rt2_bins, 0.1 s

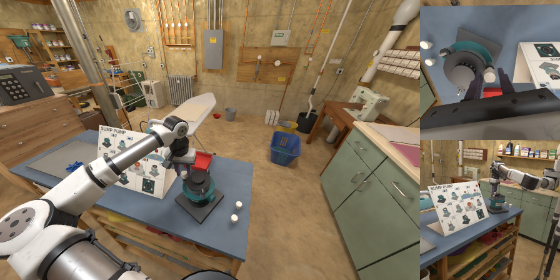R 663 108 172, 0 -1 -100, 9 100 -1, 34. Base. Camera 258 0 628, 82 -1 -57, -1 -100 0

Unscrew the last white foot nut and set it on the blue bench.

0 128 128 128 128 128 116 206 128 128 128
